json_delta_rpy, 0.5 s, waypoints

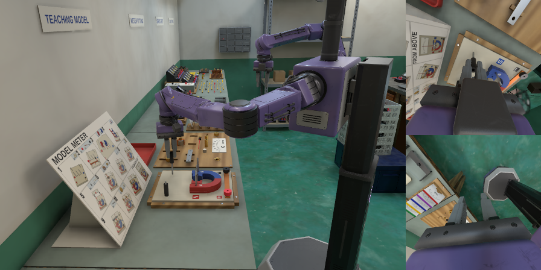R 420 -245 244, 0 0 -100, -97 -22 0, 35. L 469 449 100, 0 0 -100, -68 -74 0, 13. Base. Camera -219 1217 558, 54 -77 -35, -82 -57 -2

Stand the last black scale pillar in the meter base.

{"right": {"position": {"x": 0.0, "y": -0.3, "z": -0.1}, "rotation": {"roll": 0.0, "pitch": 0.1, "yaw": 0.0}}, "left": {"position": {"x": 0.2, "y": 0.1, "z": -43.6}, "grip": 0.00}}
